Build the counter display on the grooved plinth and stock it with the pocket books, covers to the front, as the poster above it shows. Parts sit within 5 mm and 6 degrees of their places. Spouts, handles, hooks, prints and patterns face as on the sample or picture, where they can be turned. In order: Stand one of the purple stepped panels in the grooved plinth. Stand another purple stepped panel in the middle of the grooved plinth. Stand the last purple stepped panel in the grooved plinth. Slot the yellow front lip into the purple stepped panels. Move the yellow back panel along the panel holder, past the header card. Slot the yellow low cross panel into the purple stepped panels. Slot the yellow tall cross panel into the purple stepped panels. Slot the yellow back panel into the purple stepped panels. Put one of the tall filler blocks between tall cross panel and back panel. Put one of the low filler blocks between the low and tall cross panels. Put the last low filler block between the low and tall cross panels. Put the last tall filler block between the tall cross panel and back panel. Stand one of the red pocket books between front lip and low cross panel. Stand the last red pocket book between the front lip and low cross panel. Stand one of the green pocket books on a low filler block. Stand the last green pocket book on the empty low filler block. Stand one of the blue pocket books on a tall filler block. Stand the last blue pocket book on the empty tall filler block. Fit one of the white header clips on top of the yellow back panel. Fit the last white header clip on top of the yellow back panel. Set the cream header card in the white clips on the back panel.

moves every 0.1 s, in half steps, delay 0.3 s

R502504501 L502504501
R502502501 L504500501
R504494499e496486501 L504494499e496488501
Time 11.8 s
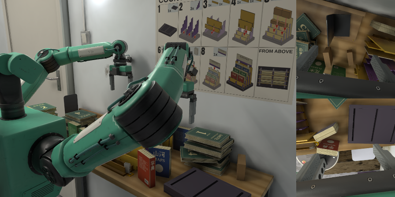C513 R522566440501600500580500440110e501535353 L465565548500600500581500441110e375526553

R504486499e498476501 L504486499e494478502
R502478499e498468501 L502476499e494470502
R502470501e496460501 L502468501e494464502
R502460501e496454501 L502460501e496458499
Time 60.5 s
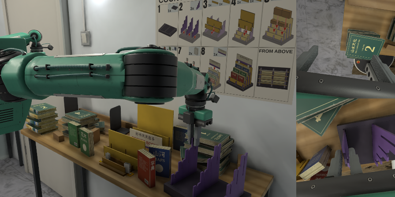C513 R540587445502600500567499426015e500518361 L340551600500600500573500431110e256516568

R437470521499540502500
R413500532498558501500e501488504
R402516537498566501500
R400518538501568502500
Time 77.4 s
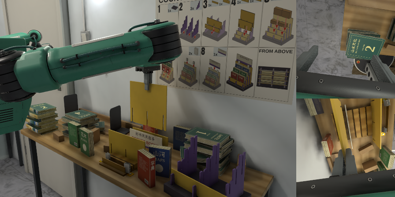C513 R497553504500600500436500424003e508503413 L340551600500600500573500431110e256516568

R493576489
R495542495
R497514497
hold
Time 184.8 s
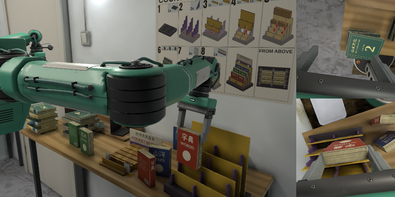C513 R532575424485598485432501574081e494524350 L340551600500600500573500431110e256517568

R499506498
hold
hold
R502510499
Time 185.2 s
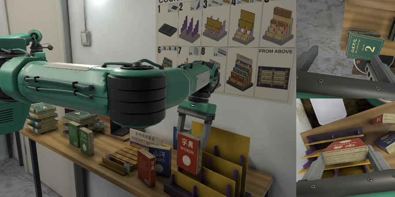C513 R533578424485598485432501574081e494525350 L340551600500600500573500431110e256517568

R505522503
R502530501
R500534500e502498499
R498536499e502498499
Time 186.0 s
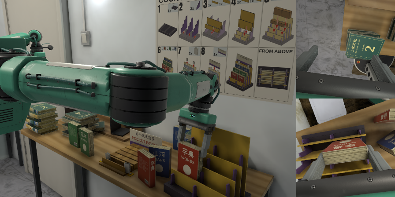C513 R533587424485598485432501574081e495525351 L340551600500600500573500431110e256517568

R499516498
hold
hold
R498506499
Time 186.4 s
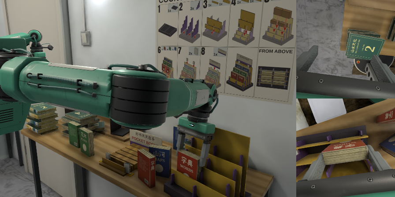C513 R533594424485598485432501574081e495526352 L340551600500600500573500431110e256517568

R498510499
hold
hold
hold
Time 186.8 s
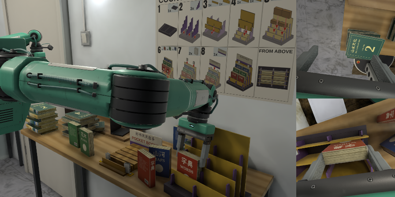C513 R533594424485598485432501574081e495526352 L340551600500600500573500431110e256517568

R499506498
R499504498500500500510
R499504498499500498503
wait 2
R498500501
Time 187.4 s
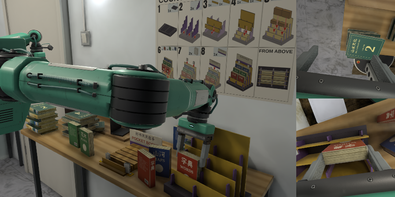C513 R533594424486598484432502574091e495526352 L340551600500600500573500431110e256517568

hold
hold
hold
hold
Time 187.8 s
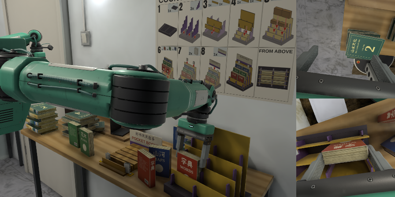C513 R533595424486598484432502574084e495526352 L340551600500600500573500431110e256517568

hold
R499482498
R499464498
R498454499
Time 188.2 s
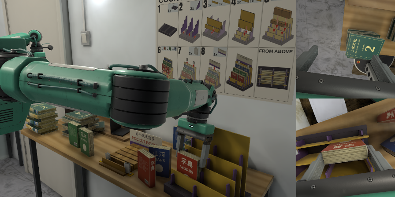C513 R533595425486598484432502574084e495526352 L340551600500600500573500431110e256517568

R496450501500504500466
R487446506502516499500
R474450511504532499500
R462472519503550497500
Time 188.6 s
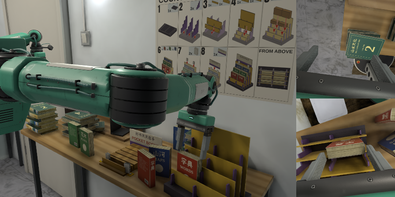C513 R533586425486598484433502574084e495525351 L340551600500600500573500431110e256517568

R454496523502562493500
R452508523502566493500
R452508523502566493500
R452508523500566494500
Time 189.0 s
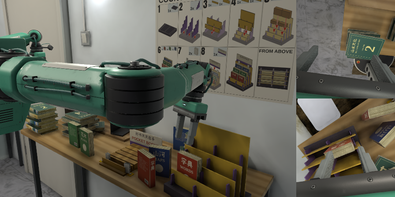C513 R527578428485599491458502591050e493524349 L340551600500600500573500431110e256517568

R452508523500566494500
R454508523498566494500
R454508521498566492500
R452510521496566493500
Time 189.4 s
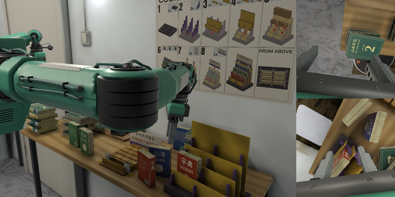C513 R515580434490599500514501599050e490524345 L340551600500600500573500431110e256517568

R454510521496566495500
R456510520495566495500
R457514518495562495500e513496517 Le502500499
R468530511495544495500
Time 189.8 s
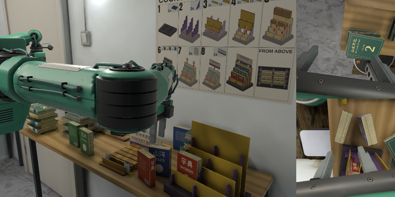C513 R505582439496600502560500580050e491525345 L340551600500600500573500431110e256517568

R481542505498526499500
R490532501
R498512499500502500500
R499502498
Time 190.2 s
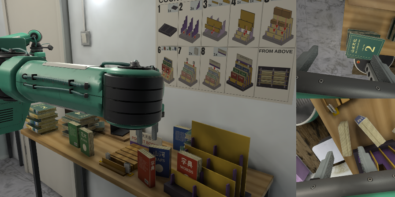C513 R498587442500600500584500555050e493525349 L340551600500600500573500431110e256517568

hold
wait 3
R501502498
hold
hold
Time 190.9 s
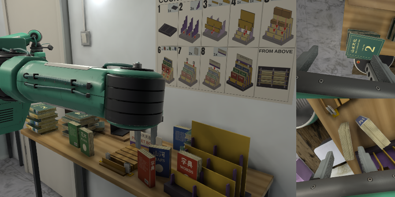C513 R498589442500600500584500554050e493525349 L340551600500600500573500431110e256517568

hold
R502518499
R504536501
R502546501499498498500
R499546498
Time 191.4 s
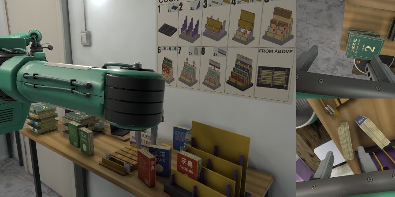C513 R498589442500600500584500554050e493525349 L340551600500600500573500431110e256517568

R498538499
R498526499
R499516498
R499508498
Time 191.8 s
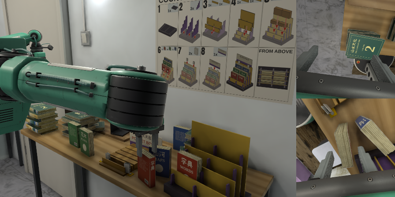C513 R499599442501600499584500555050e494527351 L340551600500600500573500431110e256517568

hold
hold
R499502498500500500468
hold
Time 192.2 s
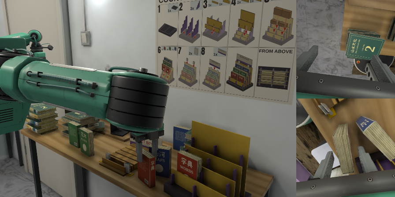C513 R499602442501600500584500555050e494527351 L340551600500600500573500431110e256517568

hold
hold
hold
hold
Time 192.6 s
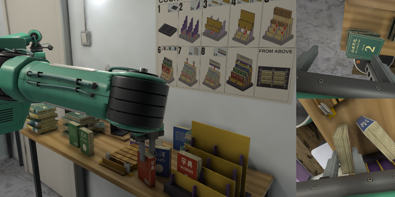C513 R499602442501600500584500555024e495528351 L340551600500600500573500431110e256517568

R498484501502500499493
R499466498500502500504
R498446486500512500500
R499434473500526500500
R499442452500544500500
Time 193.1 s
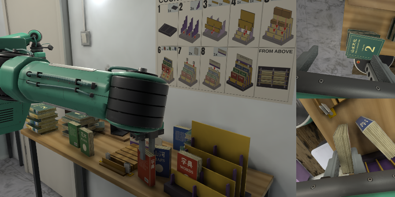C513 R499599442501600500584499554024e494527350 L340551600500600500573500431110e256517568

R503458437500560500500
R506468430500568500500
R509468433498570501500e450500445
R513468441498570501500e452506455 Le500496500
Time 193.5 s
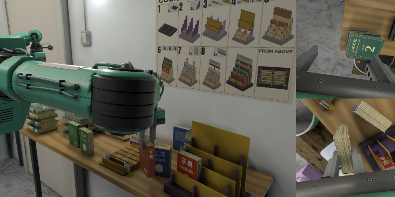C513 R499587434501600500595499531024e489525343 L340551600500600500573500431110e256517568

R516468446500570500500e456506462
R521468449500570500500
R524470452498568501500
R528468459498568501500
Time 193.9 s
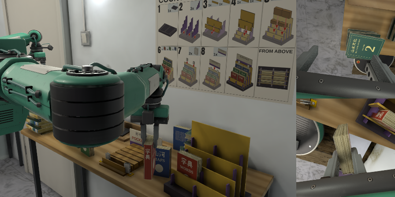C513 R502579420501600500597499477024e478524331 L340550600500600500573500431110e256517568

R531468462500570500500
R537468467500568500500
R540468472500568500500e498504501
R544470478498570501500e508508508
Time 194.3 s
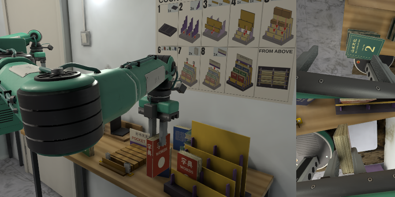C513 R507572410500600500572500430024e470524325 L340551600500600500573500431110e256517568

R549470482498570501500
R555468489500570500500
R559468494499568498500
R564468499498568499500
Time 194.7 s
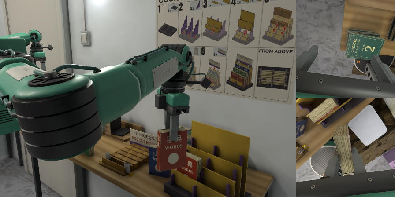C513 R517565405499600500525500403024e470525325 L340551600500600500573500431110e256517568

R568470506500570500500
R572476512500570500500
R574488513499566498500
R563528512499556498500
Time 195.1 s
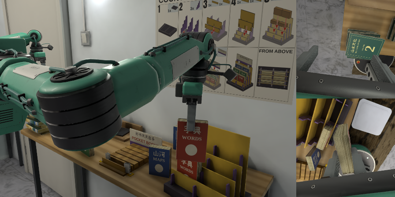C513 R533557404499600500466500406024e478524331 L340551600500600500573500431110e256517568

R546566510500544500500
R526578503500526500500
R508570500499508498500
R499542498499502498500
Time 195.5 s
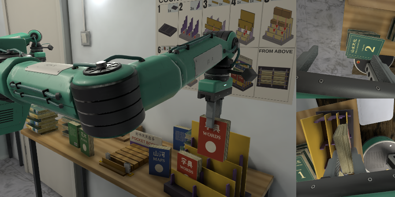C513 R547562407499600501429500430024e485523338 L340551600500600500573500431110e256517568

hold
hold
hold
hold
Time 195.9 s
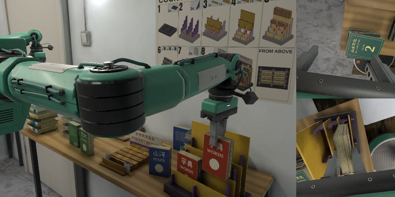C513 R548572407500600501426500433024e485524338 L340551600500600500573500431110e256517568

hold
R496500501
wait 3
R491508496
R486516494499500498500
R488524495
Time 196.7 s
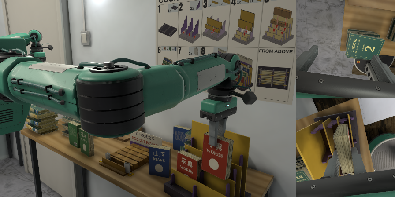C513 R548571408500600501426500433024e485524338 L340551600500600500573500431110e256517568

R496526499
R500520500
R500514500
hold
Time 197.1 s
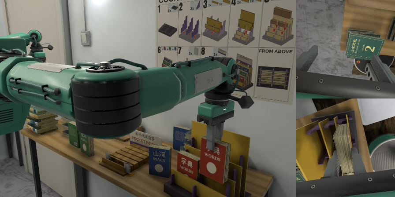C513 R546575407501600500426501433024e484524337 L340551600500600500573500431110e256517568

hold
hold
R502512499
R504524501
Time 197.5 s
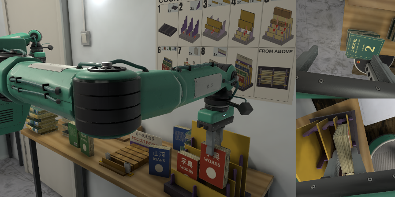C513 R546578407500600500426501433024e484524337 L340551600500600500573500431110e256517568

R504530501
R500534500
R499540498
R499542496
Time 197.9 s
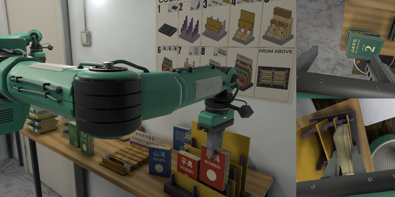C513 R547582408500600500426501433024e484524338 L340551600500600500573500431110e256517568

R499540496
R497532497
R497522497
R499512498
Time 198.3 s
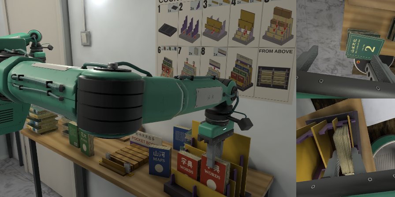C513 R547591408500600501426500433024e485524338 L340551600500600500573500431110e256517568

R499508498
hold
hold
R499504498
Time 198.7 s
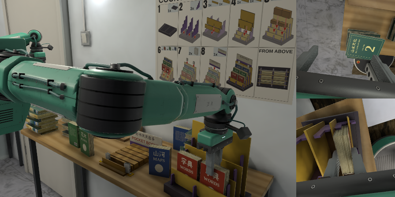C513 R547594407500600500426501433024e485524338 L340551600500600500573500431110e256517568

R499504498500500500510
hold
hold
hold
hold
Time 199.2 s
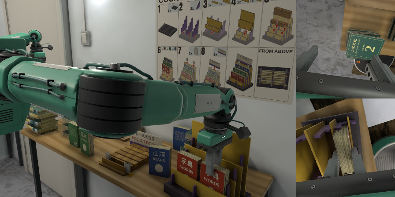C513 R547594407501600500426501433033e485524338 L340551600500600500573500431110e256517568

hold
R498482501
R498462501
R498450499
R494446502500496500516
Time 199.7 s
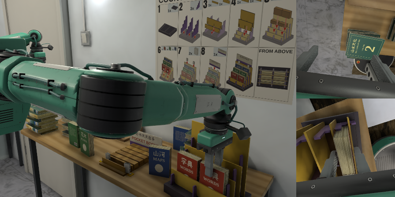C513 R547593407501600500426501433034e485524338 L340551600500600500573500431110e256517568

R478446517500482500500
R458452534500468500500
R439474550500452500500
R425496560501440502500
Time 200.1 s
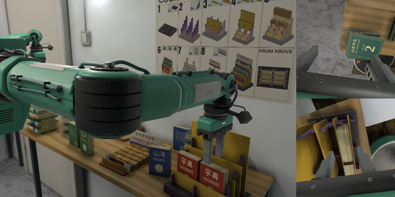C513 R546583408501600500428501431050e484524337 L340551600500600500573500431110e256517568

R420504563501436502500
R418506566501436502500
R418506566502436501500
R420506563502438501500
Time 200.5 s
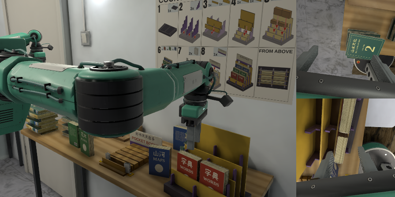C513 R530578421501600500466500406050e485524339 L340551600500600500573500431110e256517568

R420506563500438500500e528500534 Le502500499
R418504564500436500500e534498541
R420504565501436502500e536500548
R420506563501438502500e538502556
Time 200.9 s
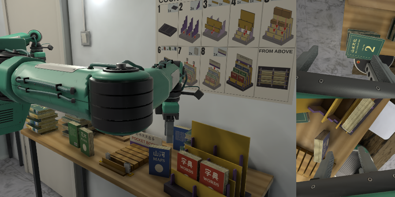C513 R514579434500600501508501400050e488525342 L340551600500600500573500431110e256517568

R420506563502438501500e538502562
R420504563502436501500e538500570
R420504563501436502500
R420504563501438502500
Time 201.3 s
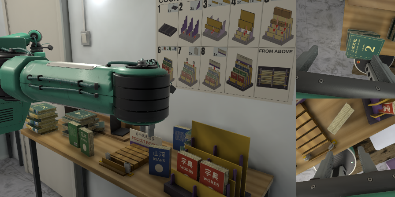C513 R496579449500600500555500416050e496525353 L340551600500600500573500431110e256517568

R420506563502438501500
R420506563502438499500e531500599
R420504563502438499500
R420504563502436501500
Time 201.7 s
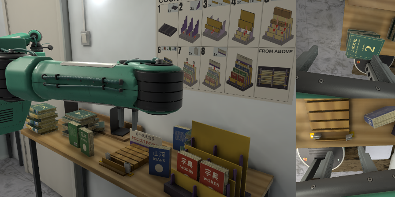C513 R476580465500600500591500458050e506526376 L340551600500600500573500431110e256517568

R420506563501436502500
R420506563501438502500
R420504563502438501500e495496619
R422504563502436499500 Le502494499
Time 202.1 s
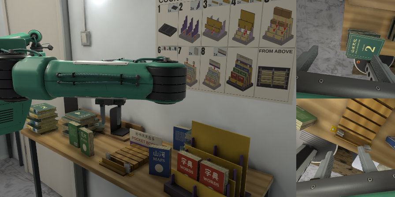C513 R461581478500600500600500500050e510526395 L340551600500600500573500431110e256517568

R424506562502438499500
R428514557502444501500
R448532537502460501500
R470540521501478502500
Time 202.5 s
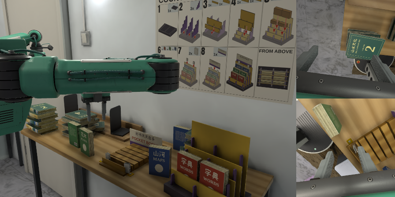C513 R443582492501600500588500547050e509526423 L340550600500600500573500431110e256517568

R489528507500492500500
hold
R499502498502500499500
hold
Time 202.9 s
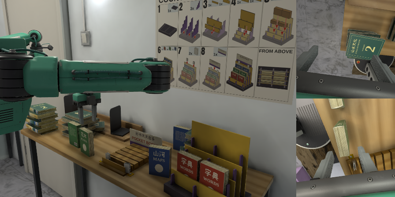C513 R433588500500600499573501569050e505530440 L340551600500600500573500431110e256517568

R499504496
R493512496
R484522496
R487532497
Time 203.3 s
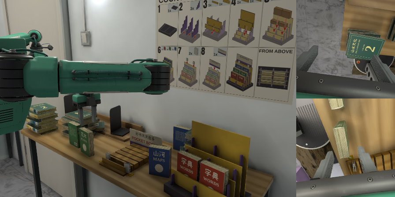C513 R433589500500600500572500569050e504531440 L340551600500600500573500431110e256517568

R493540498
R497542497
R499538498
R499526498
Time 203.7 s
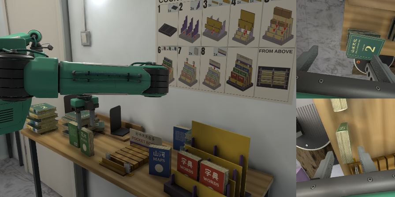C513 R431594500500600500572500569050e504533442 L340551600500600500573500431110e256517568

R499514498
R499508498
R499506498
hold
